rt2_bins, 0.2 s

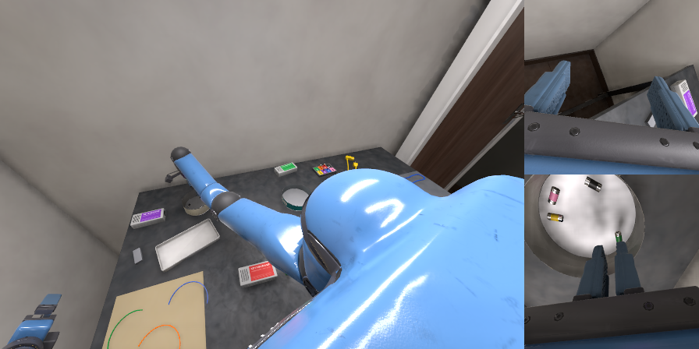R 721 -273 63, 0 -9 -100, 98 -20 2, 14. L 549 263 130, 81 8 -58, 40 -79 45, 94. Base. Head -46 41. Camera 88 -61 694, 52 -54 -66, -72 -69 0

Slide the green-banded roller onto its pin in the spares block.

0 134 133 112 127 123 125 217 128 128 128 128 128 128 0 128 128 128 128 128
